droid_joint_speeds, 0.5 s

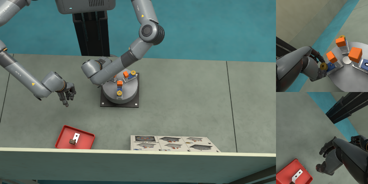R joints 75 65 -93 95 -74 59 48, 509 -151 206, 52 8 -85, -83 27 -48, 33, tips 16 22 123, 26 72 125, 6 72 124, -13 41 66. L joints 82 30 -108 90 -71 84 32, 340 57 150, 0 0 -100, 81 -59 0, 9, tips 15 -30 123, 25 -66 125, 6 -44 69, -13 -40 61. Torso joints 882. Camera 1108 42 1641, -38 10 -92, 15 99 5

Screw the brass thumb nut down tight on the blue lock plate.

[0.00, -0.01, 0.00, -0.01, 0.00, 0.00, -0.01, 0.66, 0.000, 0.000, 0.000, 0.000, 0.000, 0.000, 0.000, 0.000, 0.000, 0.000, 0.000, 0.000, 0.23, -0.24, -0.12, 0.23, -0.52, 0.12, -0.71, 1.00, 0.000, 0.000, 0.000, 0.000, 0.000, 0.000, 0.000, 0.000, -0.009, 0.000, -0.002, -0.007, 0.000]
